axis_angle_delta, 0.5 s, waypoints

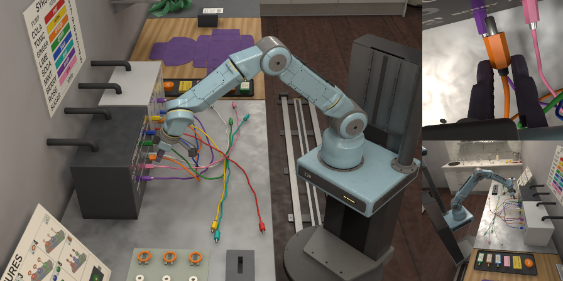R 645 -310 140, 29 -31 -91, -72 -69 1, 16. Base. Camera 1356 788 1128, -53 -62 -58, -74 67 -3

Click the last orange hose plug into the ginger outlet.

position: 0.7 -2.6 0.2; rotation: 0.03 -0.01 -1.00 1.5; gripper: 0.0
base: 0.0 0.0 0.0
